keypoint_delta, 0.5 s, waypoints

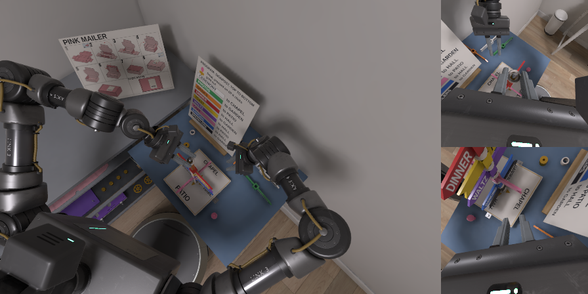R 51 807 255, -50 87 2, 4 0 100, 22. L -91 660 227, 66 71 -26, -36 0 -93, 26. Base. Camera 961, 2 92 38, 100 -2 0

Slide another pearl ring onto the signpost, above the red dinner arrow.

R500500500500500500500500500 L500537500508499523490499478 B500500500
